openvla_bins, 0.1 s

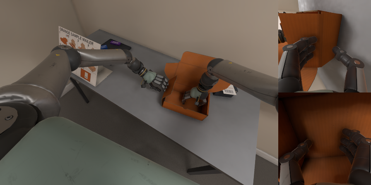R 345 65 779, -1 58 82, -92 -33 22, 68, tips 0 -40 144, 23 48 146, 0 46 146, -23 44 146. L 143 -27 763, 75 60 26, -51 28 81, 41, tips 0 28 145, 23 -26 147, 0 -30 146, -23 -35 146. Base. Head 24 54. Camera 691, 0 -58 -81

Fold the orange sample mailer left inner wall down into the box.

128 128 128 128 128 128 144 128 128 128 128 128 128 128 128 128 128 128 128 135 130 126 133 125 129 78 128 128 128 128 128 128 128 128 128 128 130 128 128 128 128 128 128
